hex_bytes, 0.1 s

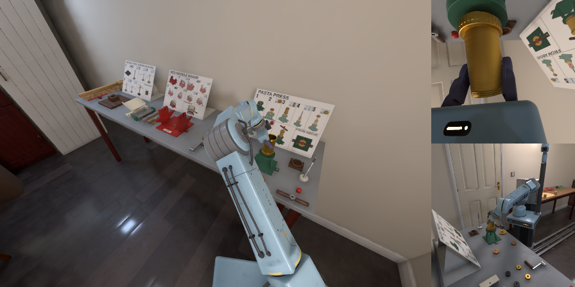R 261 482 594, 64 77 -8, 12 0 99, 48. Base. Camera 641, 0 65 76, 100 0 0

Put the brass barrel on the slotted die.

8008008008008008001EA800800800
